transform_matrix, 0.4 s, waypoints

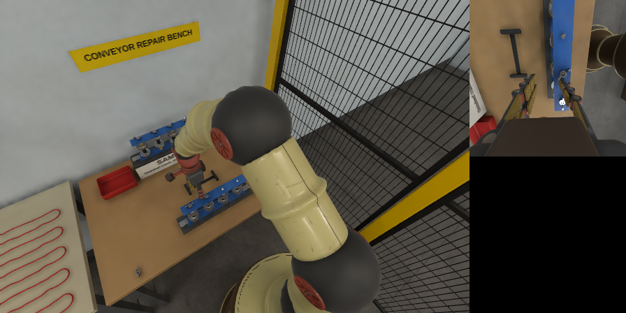R 513 183 150, -1 -1 -100, -96 -26 1, 51. Base. Camera 47 173 937, 59 -19 -78, -30 -95 0
matrix: 0.263 -0.965 -0.005 0.513 -0.965 -0.263 -0.006 0.183 0.005 0.007 -1.000 0.150; gripper: 0.051
base: 0.000 0.000 0.000

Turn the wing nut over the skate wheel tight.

matrix: 0.261 -0.965 -0.002 0.493 -0.965 -0.261 0.001 0.131 -0.002 0.002 -1.000 0.150; gripper: 0.050
